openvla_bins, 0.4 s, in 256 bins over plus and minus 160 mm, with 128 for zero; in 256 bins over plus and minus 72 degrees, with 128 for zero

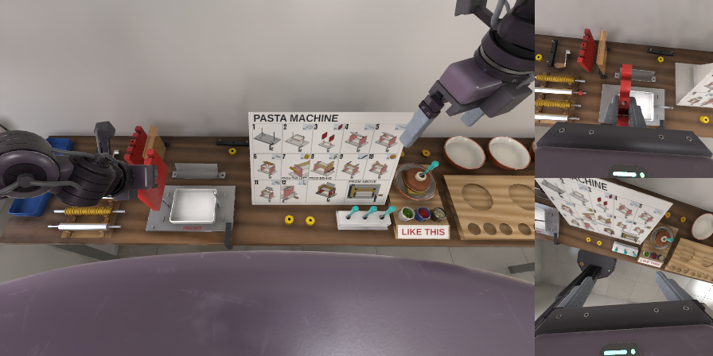R 277 -81 412, 0 45 89, 94 -31 16, 110. L -282 -8 605, 1 -5 100, 100 0 -1, 16. Base. Head 0 63. Camera 769, 0 -45 -89

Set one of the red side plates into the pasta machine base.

128 128 128 128 128 128 255 122 129 129 128 128 128 0 128 128 128 128 128
